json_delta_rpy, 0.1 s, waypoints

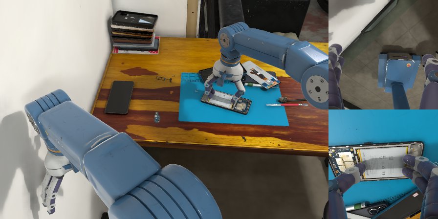R 714 -336 784, 3 0 -100, 90 43 3, 60, tips 0 -37 145, 12 40 147, -12 39 147. L 658 225 886, 0 0 -100, 0 -100 0, 126, tips 0 75 145, 12 -74 147, -12 -74 147. Camera 220 331 1533, 54 -45 -71, -65 -76 -1

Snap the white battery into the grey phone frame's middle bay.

{"right": {"position": {"x": 1.9, "y": -1.2, "z": -11.7}, "grip": 0.36, "thumb": {"thumb_x": 0.0, "thumb_y": 25.8, "thumb_z": -6.8}, "index": {"index_x": 0.0, "index_y": -19.1, "index_z": -3.3}, "middle": {"middle_x": 0.0, "middle_y": -19.1, "middle_z": -3.5}}, "left": {"position": {"x": 2.0, "y": -0.9, "z": -1.1}}}
